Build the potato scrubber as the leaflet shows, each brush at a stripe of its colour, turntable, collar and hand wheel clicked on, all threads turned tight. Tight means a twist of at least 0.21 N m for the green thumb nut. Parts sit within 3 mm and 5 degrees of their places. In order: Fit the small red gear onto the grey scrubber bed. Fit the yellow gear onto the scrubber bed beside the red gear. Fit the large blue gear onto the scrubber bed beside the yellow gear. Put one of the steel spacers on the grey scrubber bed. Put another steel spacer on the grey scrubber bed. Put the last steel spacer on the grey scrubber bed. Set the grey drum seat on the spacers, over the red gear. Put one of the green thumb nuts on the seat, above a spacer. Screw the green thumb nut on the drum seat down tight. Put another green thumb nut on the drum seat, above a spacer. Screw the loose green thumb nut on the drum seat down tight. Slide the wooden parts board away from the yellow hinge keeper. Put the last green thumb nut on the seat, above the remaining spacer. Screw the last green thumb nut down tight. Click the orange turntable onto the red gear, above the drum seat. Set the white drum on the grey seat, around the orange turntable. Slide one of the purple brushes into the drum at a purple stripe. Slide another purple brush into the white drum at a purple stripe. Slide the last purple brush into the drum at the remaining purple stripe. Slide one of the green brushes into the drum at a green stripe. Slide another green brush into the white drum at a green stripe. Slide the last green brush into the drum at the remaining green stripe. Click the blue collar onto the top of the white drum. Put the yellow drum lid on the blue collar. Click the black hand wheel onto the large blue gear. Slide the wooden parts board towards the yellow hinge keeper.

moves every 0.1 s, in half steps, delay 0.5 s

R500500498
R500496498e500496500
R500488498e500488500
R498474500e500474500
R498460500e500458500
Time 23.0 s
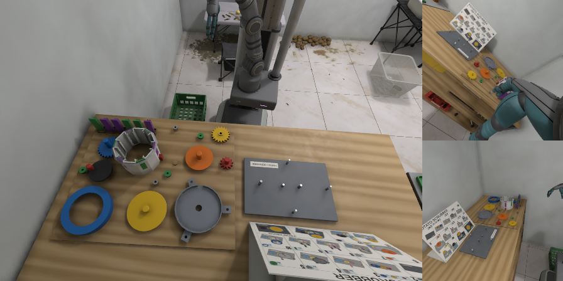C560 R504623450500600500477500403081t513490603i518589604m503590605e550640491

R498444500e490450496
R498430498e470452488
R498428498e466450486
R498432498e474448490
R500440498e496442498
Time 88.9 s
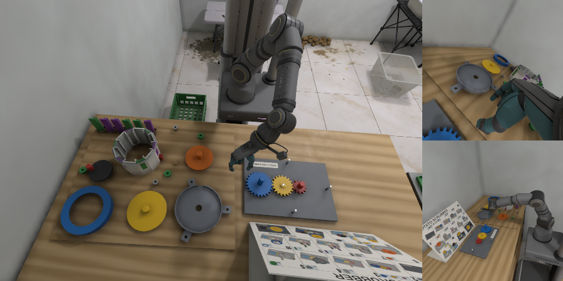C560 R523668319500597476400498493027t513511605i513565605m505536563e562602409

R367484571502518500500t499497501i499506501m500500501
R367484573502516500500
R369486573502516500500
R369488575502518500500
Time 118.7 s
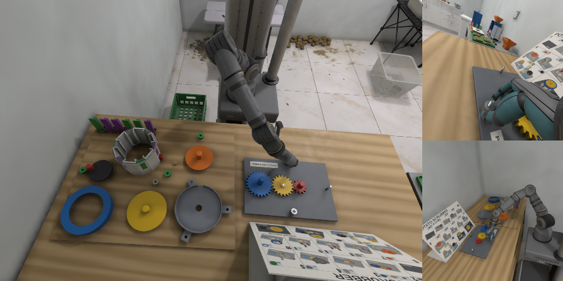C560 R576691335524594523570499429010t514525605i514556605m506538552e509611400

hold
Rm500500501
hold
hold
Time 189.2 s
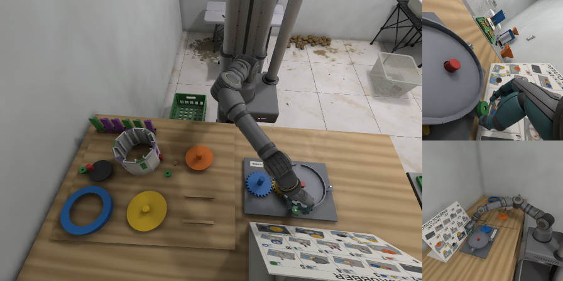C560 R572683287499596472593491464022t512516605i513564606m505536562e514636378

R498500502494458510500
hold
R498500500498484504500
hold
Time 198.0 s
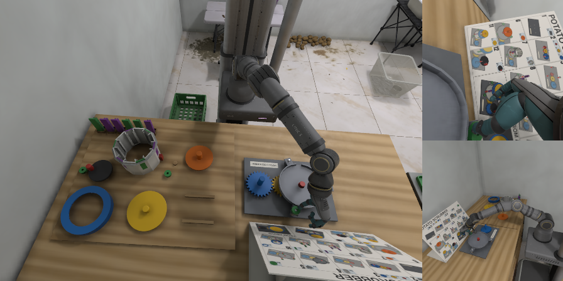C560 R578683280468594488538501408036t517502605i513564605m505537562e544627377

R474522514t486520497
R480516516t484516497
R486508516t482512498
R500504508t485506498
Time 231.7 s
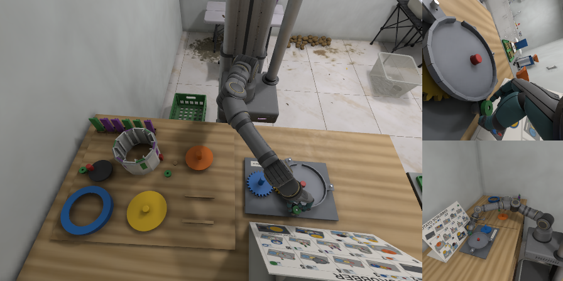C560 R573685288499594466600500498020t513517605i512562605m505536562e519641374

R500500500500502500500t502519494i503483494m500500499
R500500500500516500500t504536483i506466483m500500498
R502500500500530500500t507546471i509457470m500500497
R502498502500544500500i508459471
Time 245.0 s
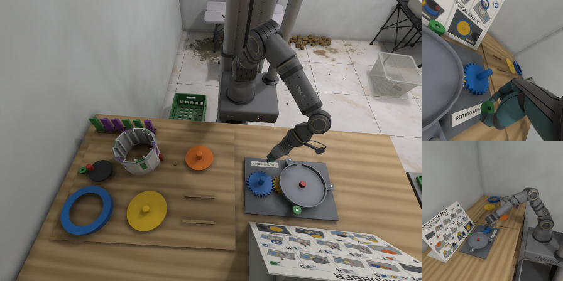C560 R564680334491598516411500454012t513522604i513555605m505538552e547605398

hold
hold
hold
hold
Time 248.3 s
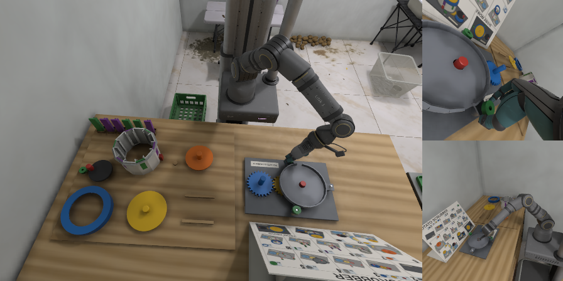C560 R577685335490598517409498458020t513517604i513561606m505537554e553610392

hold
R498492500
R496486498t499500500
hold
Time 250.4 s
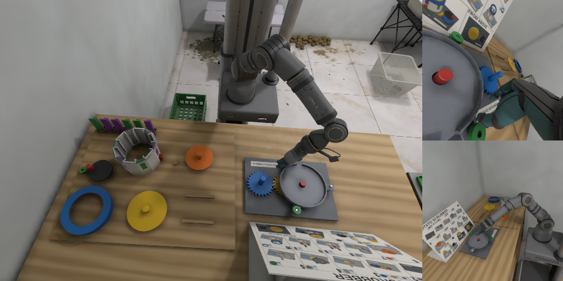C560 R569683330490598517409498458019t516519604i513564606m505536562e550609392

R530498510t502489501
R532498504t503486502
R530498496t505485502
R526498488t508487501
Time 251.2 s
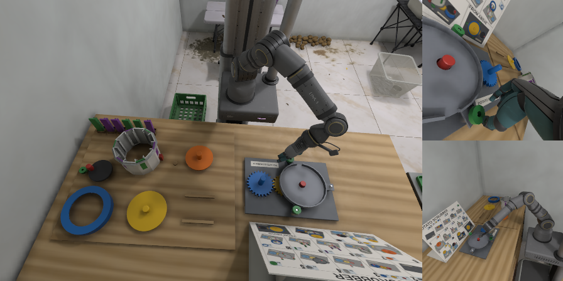C560 R572683335490598517409498458021t507517604i513564606m505536562e550608394

R486496470
R476496478t498506500
R466498488t498506499
R464500500t498506499
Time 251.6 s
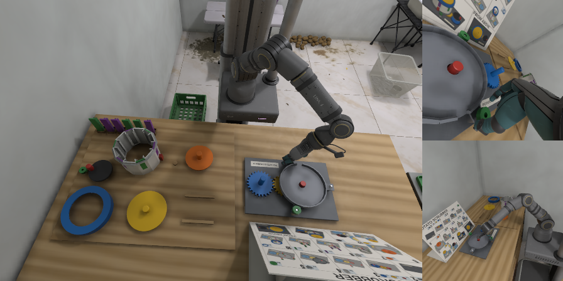C560 R575683333490598517409498458031t516507605i513564606m505536562e552610392

R466504512t497506499
R472506520t495506499
R480508526
R490506528t493501500
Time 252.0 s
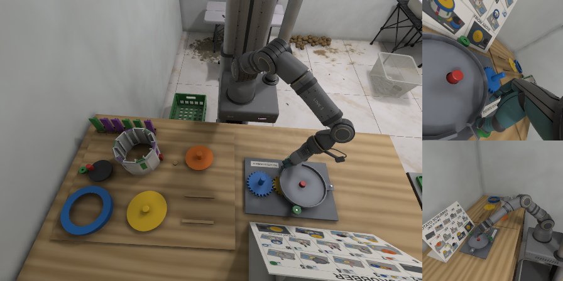C560 R573683328490598517409498458026t514511605i513564606m505536562e552611390

R500504526t496498500
R510502524
R518500520t499495501
R526498518t499493501
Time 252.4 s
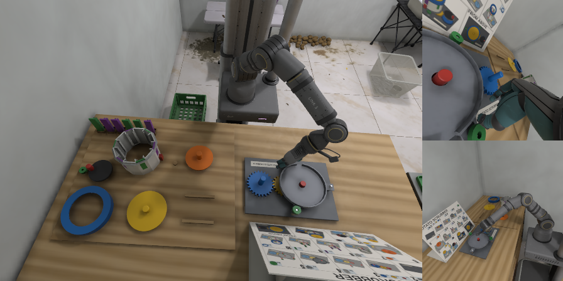C560 R569683329490598517409498458020t515518604i513564606m505536562e550610392

R528498510t501491502
R532498504t503489502
R534498498t505488502
R536498496t507490501
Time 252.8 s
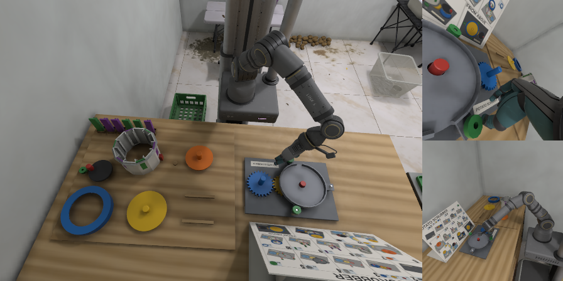C560 R569684334490598517409498458016t510522603i513564606m505536562e549607394

R528498496t508494500
Rt505500500
Rt501504500
Rt499505500
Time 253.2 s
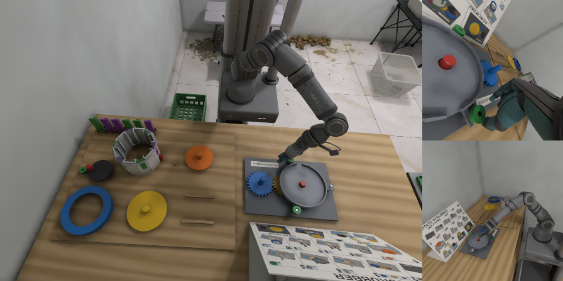C560 R573684335490598517409498458023t506514605i513564606m505536562e551608394

hold
hold
R492500488
R486498478
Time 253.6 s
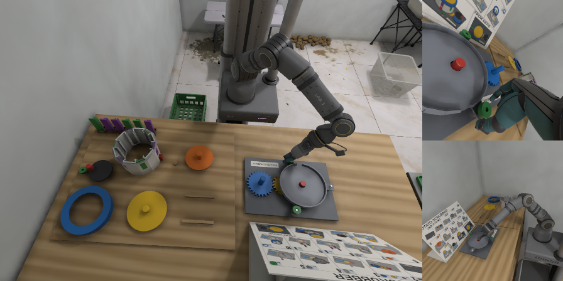C560 R577683335490598517409498458028t514510605i513564606m505536562e553609393

R484496466
R486494462
R480494466t500503499
R472496474t500505499
R464500488t500506499
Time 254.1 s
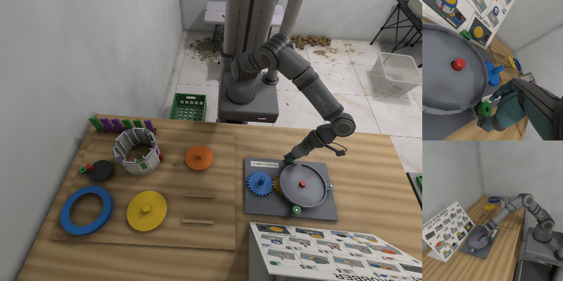C560 R577683335490598517409498458024t513514605i513564606m505536562e553609393

R464502500t499505500e478490506
R466504512
R474506522
R480508528t495503499
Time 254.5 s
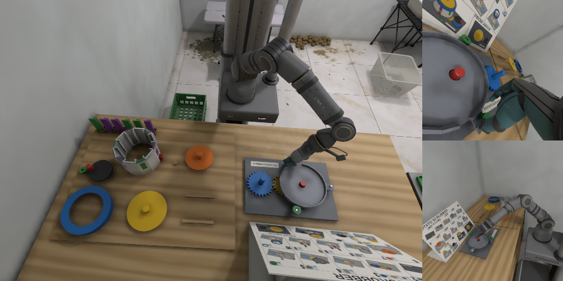C560 R575683329490598517409498458027t513510605i513564606m505536562e553611391

R490508530
R500504526t496498500
R510502524t497496500
R520500520t498494501
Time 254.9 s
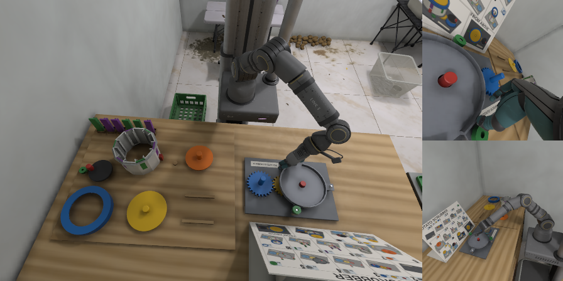C560 R570683328491598517409498458022t516516605i513564606m505536562e550610392

R526498518t499492501
R530498510t501490501
R530498504t503488502
R528498496t505488502
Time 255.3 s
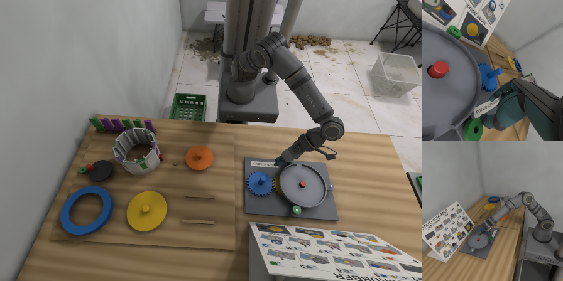C560 R568684332490598517409498458017t512521603i513564606m505536562e549608393

R524496488t507490501
R516498482t509494501
R508496476t508498500
R502494470t504501500
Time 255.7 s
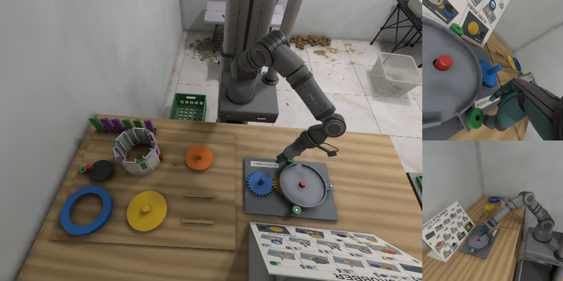C560 R571684335490598517409498458017t508521603i513564606m505536562e550608394

R496492466t502503500
R486494468t498505500
R476496474t497505500
R466500488t497505500
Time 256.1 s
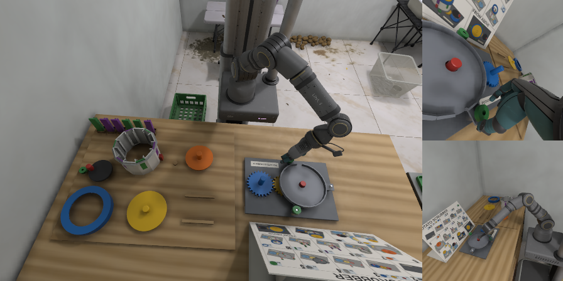C560 R575684334490598517409498458030t513508605i513564606m505536562e552610392

R464502500
R468504514
R474508524t496504499
R482510528
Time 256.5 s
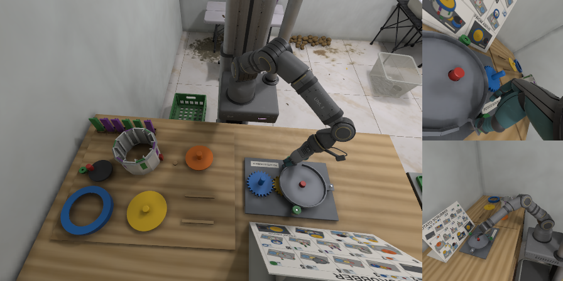C560 R574683329490598517409498458027t515511605i513564606m505536562e552612390

R490512530t493501499
R500506528t494498500
R510504526t495496500
R520500524t496494501
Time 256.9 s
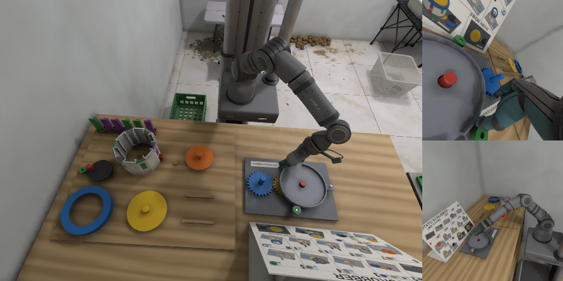C560 R570683328491598517409498458025t517513605i513564606m505536562e550610391

R526500518t498493501
R530498512t500491501
R532498504t503490501
R528498496t505490501
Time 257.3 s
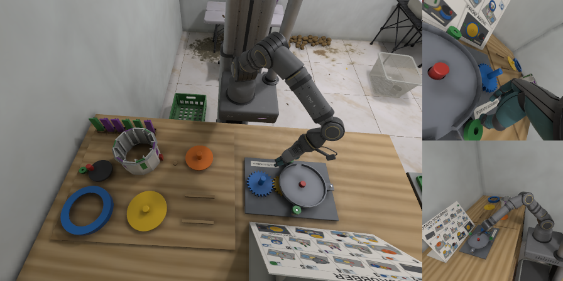C560 R568684332490598517409498458018t513520604i513564606m505536562e549608394

R524498488t507491501
R516498482t509495501
R510498476t508498501
R502494470t506501500
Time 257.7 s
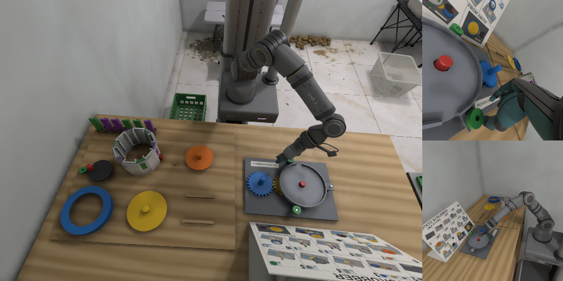C560 R571684335490598517409498458018t507520604i513564606m505536562e550607394

R496492466t503503500
R486492468t501505500e494512484
R476494476t498505500e486506490
R466498488t497504500
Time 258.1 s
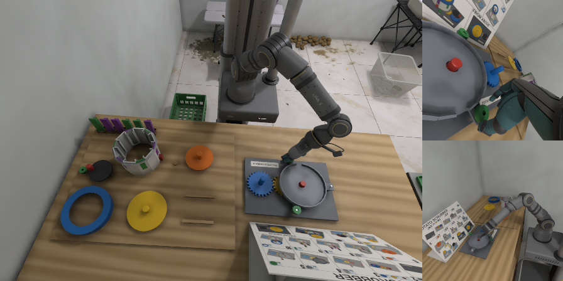C560 R575684333490598517409498458030t512508605i513564606m505536562e552610392

R462502500
R468506512
R474510524t497503500
R482512530
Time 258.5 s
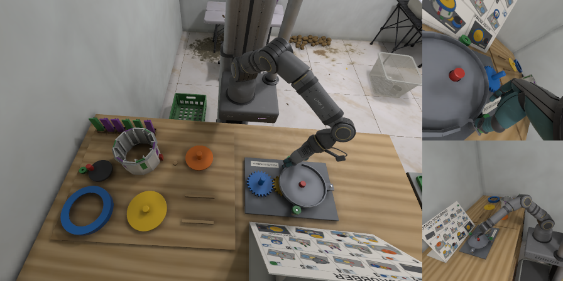C560 R575683329490598517409498458028t516510605i513564606m505536562e553612390

R488512532t493502499
R500508530
R510504526t494496500
R520500522t496494500
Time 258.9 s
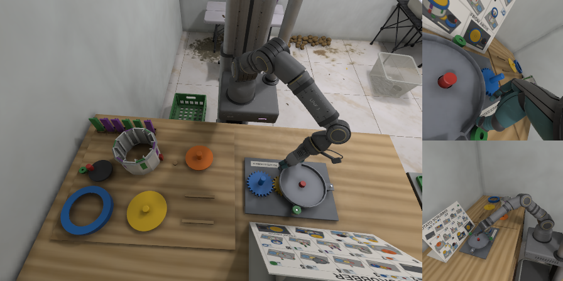C560 R570683328491598517409498458026t516512605i513564606m505536562e550611391

R526500518t497492501
R530498512t499490501
R532498506t502489501
R536496500t504489501
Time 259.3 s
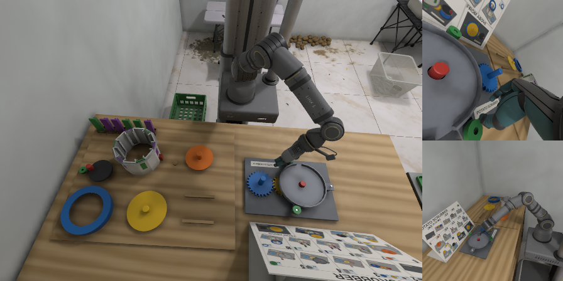C560 R568684332491598517409498458018t513520604i513564606m505536562e549608393

R538496498t507491501
R530496496t508494501
Rt505501501
R506498500t501505500
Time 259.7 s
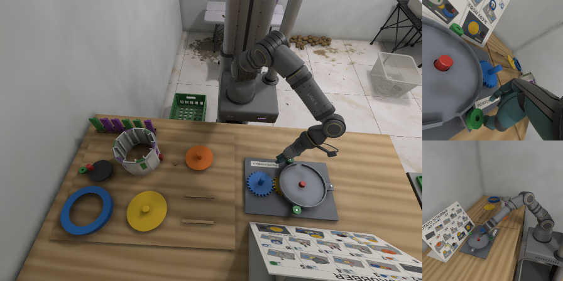C560 R570684335490598517409498458018t507520603i513564606m505536562e549608394

hold
hold
hold
R492500490t500501500
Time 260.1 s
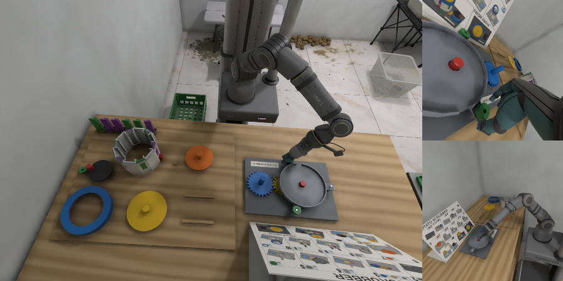C560 R576684335490598517409498458029t513509605i513564606m505536562e552610393

R486500480
R486496468
R488492464
R482490466t500502500
R474494472t500504500
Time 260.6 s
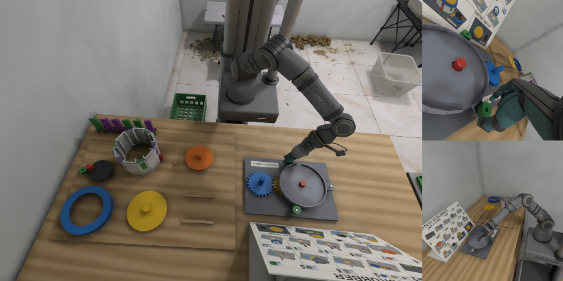C560 R577684335490598517409498458024t513514605i513564606m505536562e552610392

R466498484
R464500494
R466506508t498504499
R472512520t497505499
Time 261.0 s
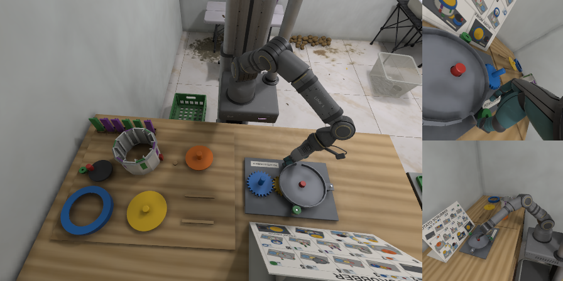C560 R576683331490598517409498458026t513512605i513564606m505536562e552611391

R478512528t496505499
R486512530t495503499
R498506528t496500500
R508502526t497498500
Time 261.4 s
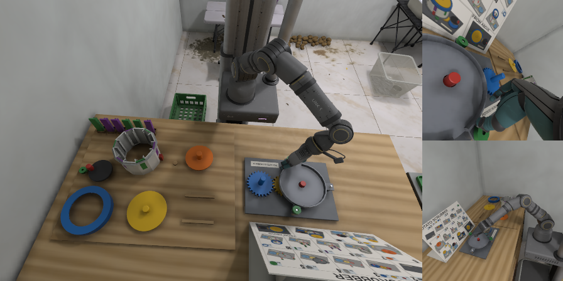C560 R572683328490598517409498458026t515512605i513564606m505536562e551611390

R518500522t498495501
R524498518t500493501
R528498512t501492501
R530498506t503490502
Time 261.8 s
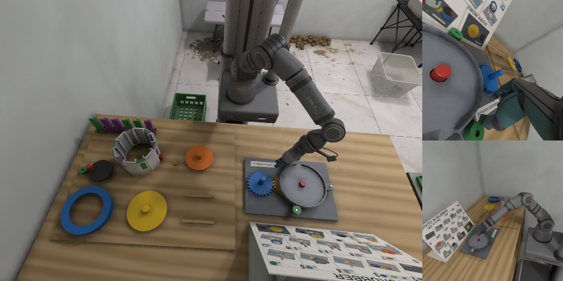C560 R568684331490598517409498458019t513519604i513564606m505536562e549609393

R530498498t504488502
R526498490t506489502
R520498482t508492501
R512496476t509497500
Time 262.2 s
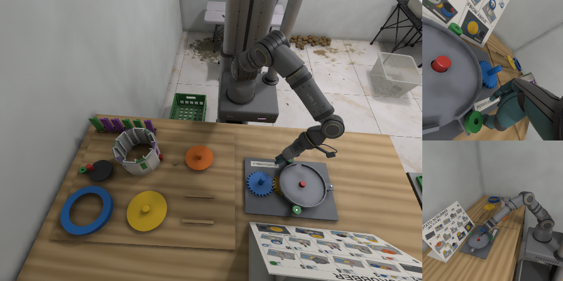C560 R569684334490598517409498458016t509522603i513564606m505536562e550608394

R502492474t505501500
R492488474t501504499
R484490476t498505500e490506490
R478492482t497505500
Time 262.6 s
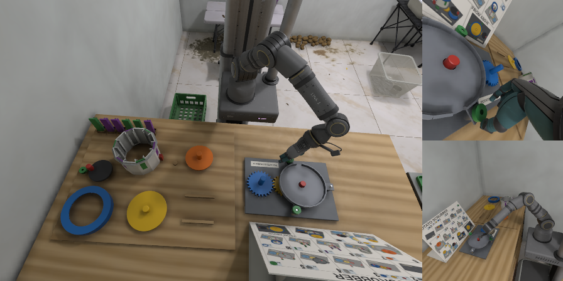C560 R574684335490598517409498458026t508512605i513564606m505536562e551608394

R472496488t497505500
R470500496t498506499
R468506504t497509499
R466514510t496513499
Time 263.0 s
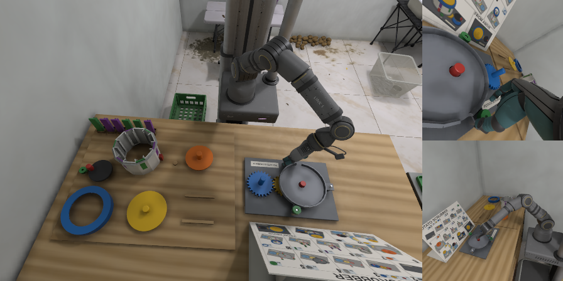C560 R575683331490598517409498458028t516510605i513564606m505536562e553611391

R470516518t494517499
R474516522t491521498
R486516528t489523498
R494516530t487525498
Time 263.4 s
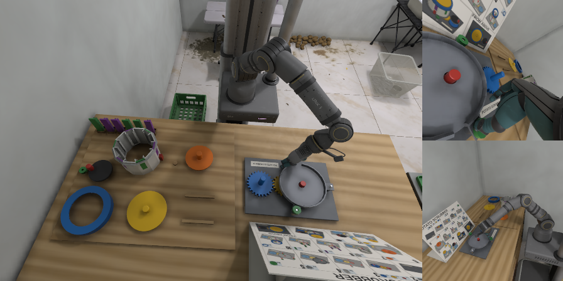C560 R573683329491598517409499458032t515506605i513564606m505536562e551611391

R504514530t483526498
R510514528t480526497
R514514524t477525497
R514514518t475521496
